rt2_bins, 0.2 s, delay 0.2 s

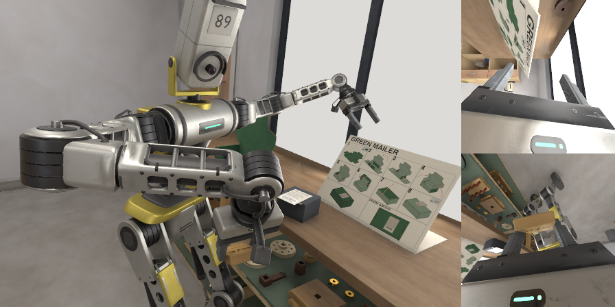R 370 -250 984, -30 30 -90, -56 -82 -8, 59. L 435 594 1127, 70 -20 -68, 45 87 21, 94. Base. Camera 612 -678 1330, -51 80 -30, 83 55 6

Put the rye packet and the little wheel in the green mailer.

0 129 129 129 128 135 103 128 140 156 122 113 122 153 36 128 128 128
